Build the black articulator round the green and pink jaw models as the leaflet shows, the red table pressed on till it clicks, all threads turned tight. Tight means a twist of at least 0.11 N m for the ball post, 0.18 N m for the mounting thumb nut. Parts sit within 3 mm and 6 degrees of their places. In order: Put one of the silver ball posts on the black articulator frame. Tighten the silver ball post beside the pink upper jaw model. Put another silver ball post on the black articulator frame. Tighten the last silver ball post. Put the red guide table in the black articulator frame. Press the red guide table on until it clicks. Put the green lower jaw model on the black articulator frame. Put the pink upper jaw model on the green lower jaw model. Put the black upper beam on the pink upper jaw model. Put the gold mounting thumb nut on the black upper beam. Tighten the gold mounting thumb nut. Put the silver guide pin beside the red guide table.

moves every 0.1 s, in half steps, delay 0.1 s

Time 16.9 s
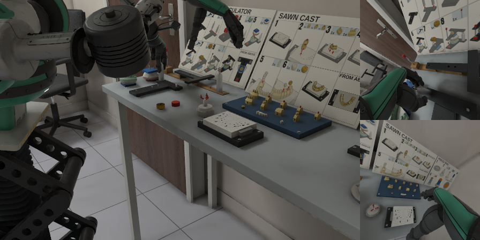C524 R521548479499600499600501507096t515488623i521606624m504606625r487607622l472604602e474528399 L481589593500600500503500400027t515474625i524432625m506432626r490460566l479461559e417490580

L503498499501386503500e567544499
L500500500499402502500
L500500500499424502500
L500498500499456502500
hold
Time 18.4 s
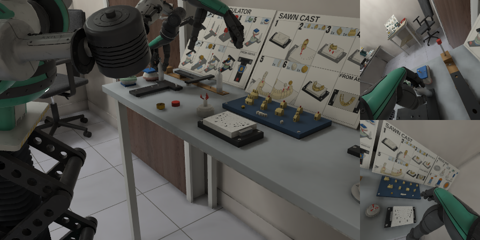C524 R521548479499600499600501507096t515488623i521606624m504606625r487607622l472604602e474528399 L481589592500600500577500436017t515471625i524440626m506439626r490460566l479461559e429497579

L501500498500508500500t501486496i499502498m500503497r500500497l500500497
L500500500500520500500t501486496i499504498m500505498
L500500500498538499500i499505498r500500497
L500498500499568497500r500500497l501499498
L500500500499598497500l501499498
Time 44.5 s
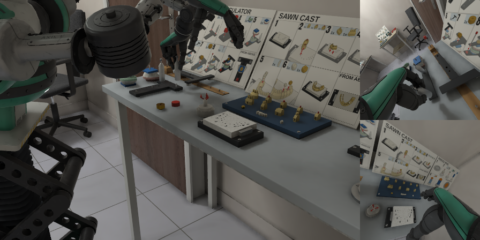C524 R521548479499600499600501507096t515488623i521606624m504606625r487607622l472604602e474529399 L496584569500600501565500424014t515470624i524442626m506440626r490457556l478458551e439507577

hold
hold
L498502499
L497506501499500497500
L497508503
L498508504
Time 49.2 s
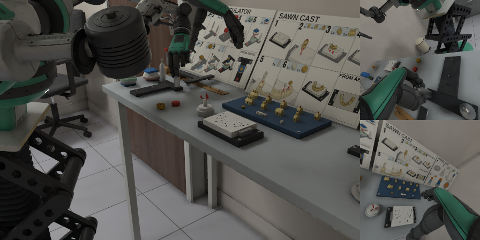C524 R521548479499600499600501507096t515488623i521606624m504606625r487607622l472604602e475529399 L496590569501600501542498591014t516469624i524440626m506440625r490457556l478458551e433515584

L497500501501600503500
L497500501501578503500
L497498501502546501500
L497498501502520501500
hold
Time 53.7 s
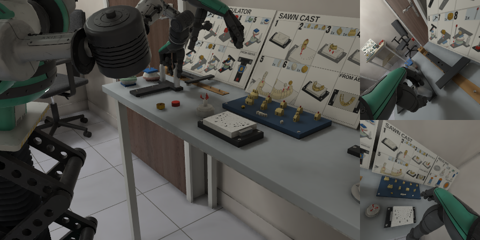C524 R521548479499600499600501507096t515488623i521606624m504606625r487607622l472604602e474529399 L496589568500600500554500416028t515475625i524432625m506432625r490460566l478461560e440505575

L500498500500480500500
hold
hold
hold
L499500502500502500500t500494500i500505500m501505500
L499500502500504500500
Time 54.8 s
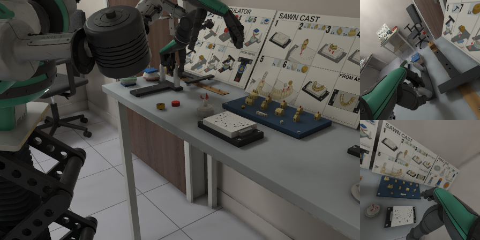C524 R521548479499600499600501507096t515488623i521606624m504606625r487607622l472604602e474529399 L496589569500600500563500423017t515471625i524439626m507439626r490460566l478461560e441506575

L500500500500512500500t500489498i499502499m500503498r500500498l501499498
L501500498500528500500t500489497r500500497
L500500500500550500500i499503498l501499497
L500500500498584499500i499505498m499505498r500500497e455494531
L500500500499610497500t500492498r500500497l500500498
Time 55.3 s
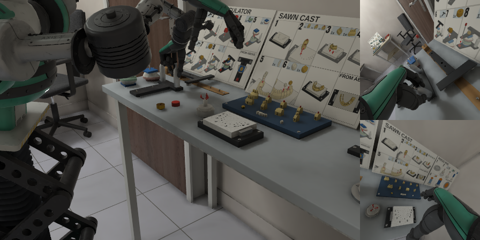C524 R521548479499600499600501507096t515488623i521606624m504606625r487607622l472604602e475529399 L497590569499600500540500409015t515469624i524439625m507439625r490460563l479460557e436504578

L498500499499624497500t500490498l500500498
L499500497499626497500t500489497m500505498r500500497l500500498
L499500497499624497500t500487496i499506498m500505498l500499498
L499498497499620497500r500499497l500499498
L500498496499600497500t499488497m500506498r500499497l500499498
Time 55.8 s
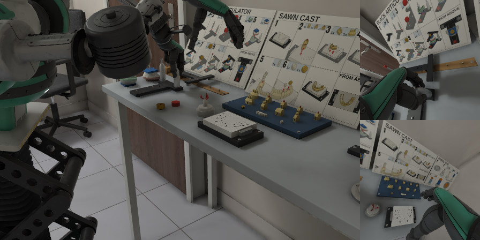C524 R521548479499600499600501507096t515488623i521606624m504606625r487607622l472604602e475529399 L496590569499600500439500420014t516468624i524439625m506439625r490460559l478459554e409513593

L502498494499578497500l500499498
L504498495499566497500e431650511
L503496497499564497500r500499499e446638495
L499498502501574498500i500504499e454588490
L499498502501588498500e470530494
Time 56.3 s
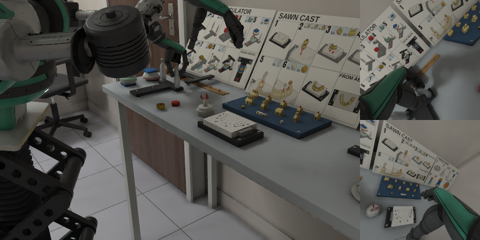C524 R521548479499600499600501507096t515488623i521606624m504606625r487607622l472604602e474528399 L496590569500600500405500470014t514469625i523441625m506439625r490459557l478458551e394540596

L499498502501596498500
L500498500498600499500
L500500500498602499500
L499500502498600499500e555396507
L498500504498596499500e574378500
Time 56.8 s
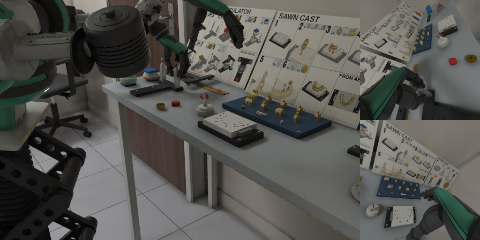C524 R521548479499600499600501507096t515488623i521606624m504606625r487607622l472604602e474529399 L496590569499600500418499558014t515469625i524441625m506440625r490458556l478458551e397534597

L500500506500596500500
L500500504500606500500
L500500504498618499500
L499500502498626499500
L499500502500628500500
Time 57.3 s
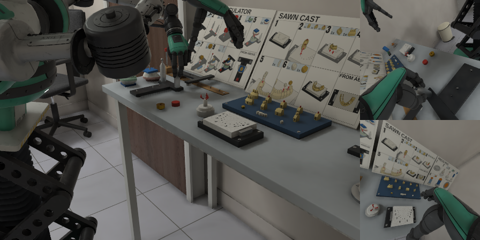C524 R521548479499600499600501507096t515488623i521606624m504606625r487607622l472604602e474529399 L496590569501600500497500600014t516468625i525439625m506438626r490458556l478458551e423516589

L499500502502630501500t498490497m500508497r500499499
L497500501501624503500
L497500501501604503500
L497500501501578503500
L497500501501542503500
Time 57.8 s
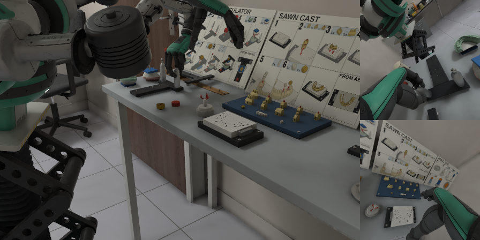C524 R521548479499600499600501507096t515488623i521606624m504606625r487607622l472604602e475529399 L496590569501600499583500555014t515468625i524440625m506439626r490457556l478458551e442515578

Lt499492497i499503499m500506497
L497500501502502501500
Lt499490497
Lt500490497
L500500500500498500500t500495499i500501500m500503499
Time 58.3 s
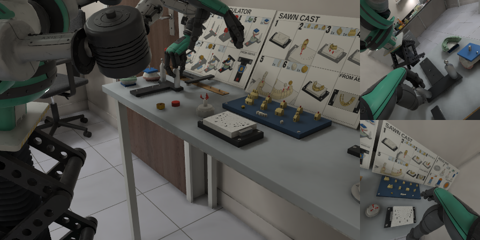C524 R521548479499600499600501507096t515488623i521606624m504606625r487607622l472604602e475529399 L496590569500600500589500545014t514469624i524441625m506439625r490457556l478458551e443515577

L501500498500494500500t501500500i500499500m500500501
L501500498500480500500t500501500m500499500
L500500500500464500500t500502500i500498500m500498500
L500500500500438500500t500502500i500498500m500498499
Re500502500 L501498498500410500500t500503500i500496500m500497500e451498536
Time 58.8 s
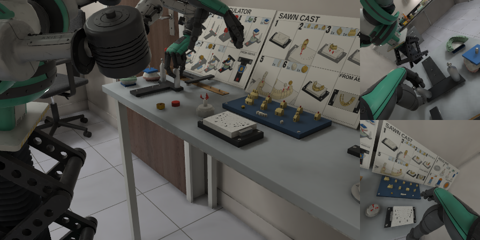C524 R521548479499600499600501507096t515488623i521606624m504606625r487607622l472604602e474529399 L496590568500600500580500560019t514471624i524439625m506437626r490457556l478458551e440516579

L501498498500390500500i500494500m500495500r500501502l500500502
L499498497500384500500t501502500m500496500r500502506l501502505
L499498497500382500500r500501505l500501503
L498498499500384500500r500501503l501502505
L499498497498388499500r500502503l501501504e385528540
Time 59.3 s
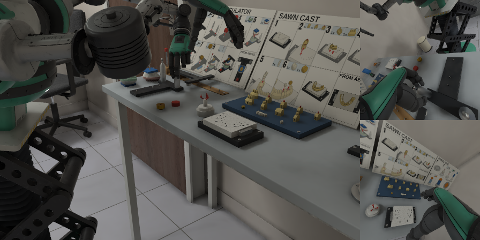C524 R521548479499600499600501507096t515488623i521606624m504606625r487607622l472604602e475529399 L496590569499600501496499600027t515474624i524433625m506432625r490459561l478460555e418517592

L500498496498392499500i499500500m501500500r500502504l501501503
L500498494498400499500r500501503l500500502
L501498492500410500500r500500502
L503498493500416500500r500499501e435626500
L505498498500412500500r500499501
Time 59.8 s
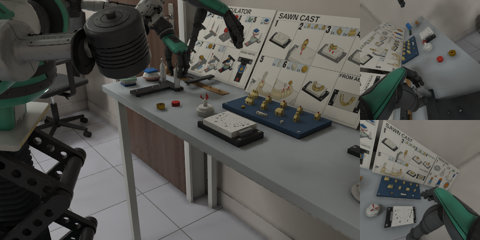C524 R521548479499600499600501507096t515488623i521606624m504606625r487607622l472604602e474529399 L496590568499600500421499561027t515474624i523433625m507432625r490461565l478461559e395538596

L501498503502406501500
L499498502502404501500e484512498
L499498502502402501500
L499500502503402503500
L499502502503404503500
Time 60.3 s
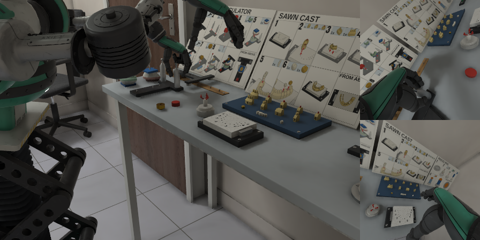C524 R521548479499600499600501507096t515488623i521606624m504606625r487607622l472604602e474529399 L497590568500600499401500483027t515474624i523433625m507432625r490460566l478461559e394539596

L498502504503404503500e584352495
L497500503501402503500
L497500501501394503500
L499498502501386503500
L499500502501382503500
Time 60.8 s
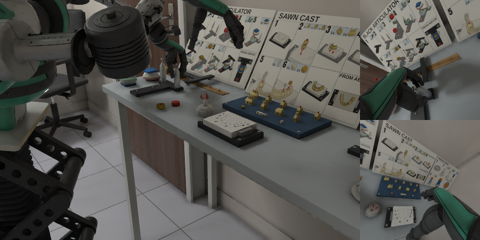C524 R521548479499600499600501507096t515488623i521606624m504606625r487607622l472604602e475529399 L496590569500600500450500414027t515474624i523433625m507432625r490460566l478461559e419509589

L500500500501382503500
L500500500501382503500
L500498500500388504500
L498498499498404504500
L498498499499428502500
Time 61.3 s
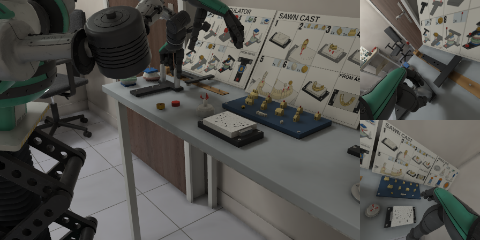C524 R521548479499600499600501507096t515488623i521606624m504606625r487607622l472604602e475529399 L497590569500600501545500411027t515474624i523433625m507432625r490460566l478461559e439506577

L500500500499462502500
L500500500
L498500499500498500500
hold
hold
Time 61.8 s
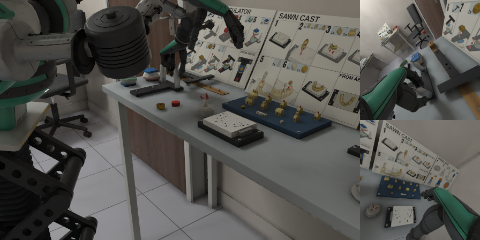C524 R521548479499600499600501507096t515488623i521606624m504606625r487607622l472604602e474529399 L497590568500600501565500424027t515474624i523433625m507432625r490460566l478461559e441507575

Lt500498500m500501500
L501498498t500495500i500504500m500505500
L501498498500502500500t500495500
Lt500495500i500504500m500505500
L500500500500504500500t500495500i500504500m500505500
L500500500500506500500t500501500i500504500m500506500
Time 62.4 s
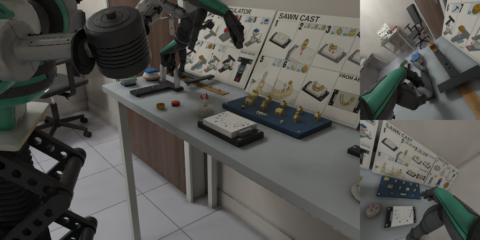C524 R521548479499600499600501507096t515488623i521606624m504606625r487607622l472604602e474529399 L497590568500600501564500423018t515470625i523437625m507437626r490460566l478461559e441507575

L500500500500508500500i500504500m500500499
L500500500498512499500t500495499i500500499m499502499
L500500500498528499500t501489497i500501499m499503498r500500499l500500499
L500500500500550500500t501486497i499502499m499506498r500500497l501500497
L498500499500584500500t500490497m500505498e458496530
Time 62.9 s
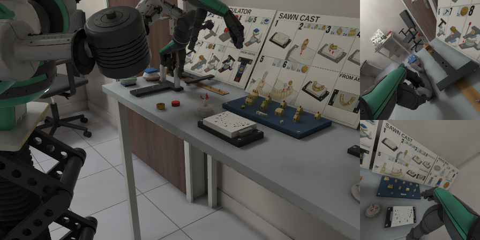C524 R521548479499600499600501507096t515488623i521606624m504606625r487607622l472604602e475529399 L497590568500600500547500412015t516468624i524438625m506438625r490460565l479461558e439506577

L498500499498610499500t499491498r500500497
L498500499499624497500t499491497i500504499r500500497l500500498
L500500500499626497500t499490497i500505499m500505498l500500498
L501500498499624497500t499488497m500506498r500500497l500499498
L501498498499622497500r500500497l501499498
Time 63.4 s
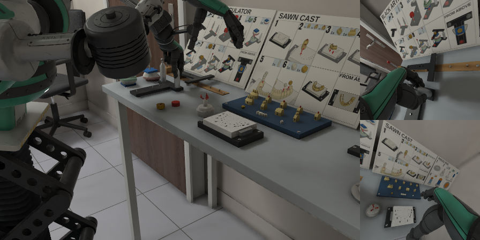C524 R521548479499600499600501507096t515488623i521606624m504606625r487607622l472604602e475529399 L497590569499600500449499414015t516468624i524439625m506439625r491460560l479460555e416510590

L502498496499612497500t498488496l500499498
L502498496500600496500r499499498l500499498
L502498494500594496500e419652504
L503498497499596497500
L500498500501600498500t501487497i499502499r500499499l500499498
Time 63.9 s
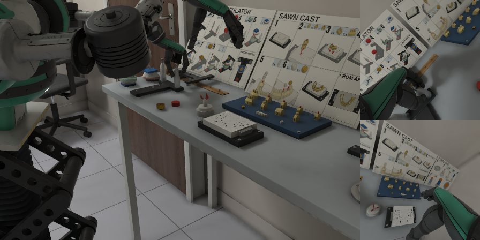C524 R521548479499600499600501507096t515488623i521606624m504606625r487607622l472604602e474529399 L496590568499600500401499487014t514469624i524440625m506439626r490459557l478459552e393542596

L500498500499600497500
L500498500498600499500
L500500500498598499500r500499499
L499500502498594499500e559374509
L498500504500590500500e577370497
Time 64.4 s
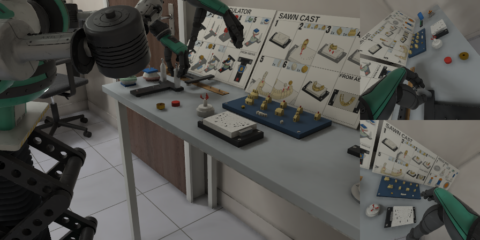C524 R521548479499600499600501507096t515488623i521606624m504606625r487607622l472604602e475529399 L496590569500600500425500567014t515469625i523440625m506439626r490458556l478458550e398532597

L500500504500594500500
L501500503498608499500t498489496i499504499r500499500
L501500503497620501500
L500500500499626502500
L501502498499628502500t497491497i499506498m500508497
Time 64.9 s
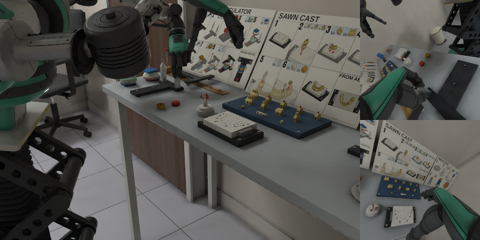C524 R521548479499600499600501507096t515488623i521606624m504606625r487607622l472604602e474529399 L496590569501600501511499599014t516466624i523438625m506437626r490457556l478458550e424515589

L499502497499628502500
L499502497499622502500
L499502497501602503500
L499500497501574503500t499491497i500503499
L498500499501540503500t499489497
